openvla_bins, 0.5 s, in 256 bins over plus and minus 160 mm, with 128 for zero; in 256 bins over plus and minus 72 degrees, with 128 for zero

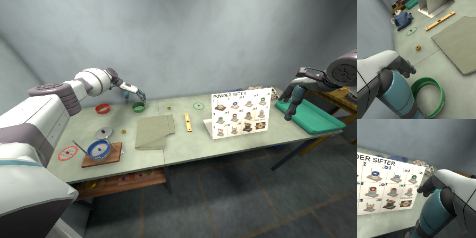R 474 -55 526, 0 71 70, 42 -64 65, 119, tips 21 -14 152, 30 130 154, 6 130 155. L -355 -145 980, 2 71 70, -98 16 -13, 119, tips 21 14 152, 30 -130 154, 6 -130 154. Base. Head 25 45. Camera 670, 0 -71 -70

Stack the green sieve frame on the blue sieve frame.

128 128 128 128 128 128 255 128 128 128 128 128 128 128 128 128 128 129 129 128 128 128 255 128 128 128 128 128 128 128 128 128 128 128 128 128 128
